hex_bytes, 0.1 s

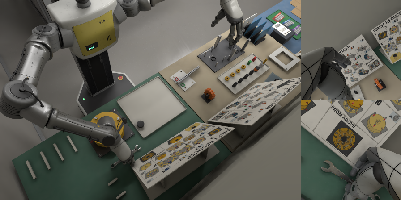R -73 1021 218, 0 100 0, 61 0 -79, 10, tips 17 32 122, 18 70 124, 7 47 80, -11 43 72. L 334 620 655, 0 100 0, -60 0 80, 104, tips 9 10 133, 25 -112 135, 7 -113 135, -11 -113 131. Base. Camera 1025, 4 88 46, 100 -4 0

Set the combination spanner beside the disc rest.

800800800800800800F4B80D82680080D7DA800800800800800800800800800800800800800000800800800800800800800800800800800800800800800
